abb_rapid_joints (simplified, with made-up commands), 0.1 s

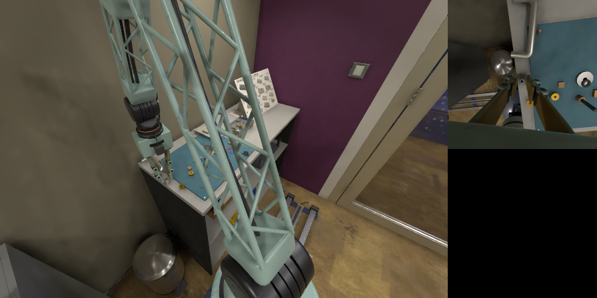R joints 12 24 131 0 24 3, 560 -118 33, 0 0 -100, -26 -97 0, 26. Torso joints 46. Head -53 39. Camera 31 141 618, 46 -62 -63, -80 -60 0
MoveAbsJ [12.4,24.2,131.4,-0.2,24.4,2.7], v10, fine, tool0;
g_MoveTo 25.6;
Set_torso [45.9];
Set_head [-53.2,39.3];

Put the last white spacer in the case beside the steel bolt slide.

MoveAbsJ [12.4,24.1,131.4,-0.2,24.4,2.7], v10, fine, tool0;
g_MoveTo 11.7;
Set_head [-53.1,39.2];
